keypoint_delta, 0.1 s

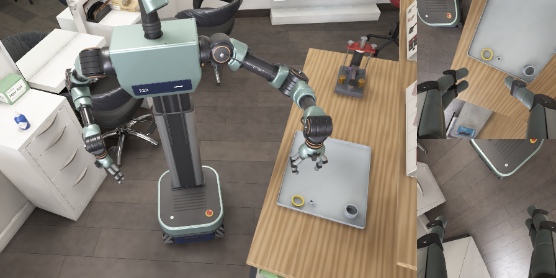R -566 1313 908, 0 100 0, 82 0 -57, 126, tips 0 -75 146, 12 74 147, -12 74 147. L 304 1031 702, 0 100 0, 100 0 3, 59, tips 0 39 145, 12 -37 147, -12 -38 146. Base. Camera 2129, -5 77 64, 100 6 0

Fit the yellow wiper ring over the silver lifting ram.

R501500500499499501499499501t500500500i500500500m500500500 L501508500505500498496500504t500500500i500500500m500500500
